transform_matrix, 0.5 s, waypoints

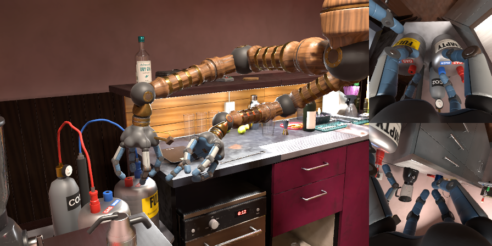R 511 357 344, -15 89 -42, -89 6 45, 146, tips 0 -148 155, 18 0 179, 0 18 179, -18 0 179. L 700 429 325, 14 5 -99, -91 41 -10, 85, tips 0 52 179, 52 0 179, 0 -53 179, -52 0 178. Base. Camera -98 1109 720, 63 -75 -21, -77 -64 -4
right matrix: -0.423 -0.893 -0.152 0.511 -0.447 0.060 0.892 0.357 -0.788 0.446 -0.425 0.344; gripper: 0.146; thumb: 0.000 -0.148 0.155; index: 0.018 0.000 0.179; middle: 0.000 0.018 0.179; ring: -0.018 0.000 0.179
left matrix: -0.396 -0.908 0.135 0.700 -0.913 0.405 0.053 0.429 -0.103 -0.102 -0.989 0.325; gripper: 0.085; thumb: 0.000 0.052 0.179; index: 0.052 0.000 0.179; middle: 0.000 -0.053 0.179; ring: -0.052 0.000 0.178
base: 0.000 0.000 0.000

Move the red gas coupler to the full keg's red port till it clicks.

right matrix: -0.422 -0.893 -0.154 0.511 -0.448 0.058 0.892 0.357 -0.788 0.446 -0.425 0.346; gripper: 0.143; thumb: 0.000 -0.150 0.153; index: 0.017 0.000 0.178; middle: 0.000 0.017 0.178; ring: -0.017 0.000 0.178
left matrix: -0.550 -0.824 0.135 0.661 -0.829 0.558 0.031 0.540 -0.101 -0.095 -0.990 0.325; gripper: 0.086; ring: -0.052 0.000 0.179
